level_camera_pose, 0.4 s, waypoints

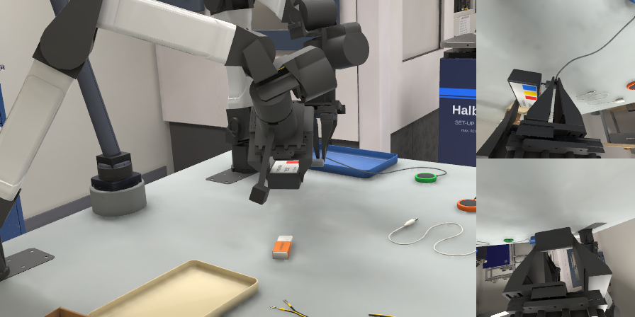R 56 318 1000, 15 70 70, -98 1 20, 52. L 127 312 1087, -8 95 -30, 98 1 -22, 6. Camera 392, -2 27 96, 100 7 0
R514580500515570570402501520052 L532578522492595470598501478006

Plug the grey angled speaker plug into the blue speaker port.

R514580500515570570402501520041 L531578521492595470598501478000
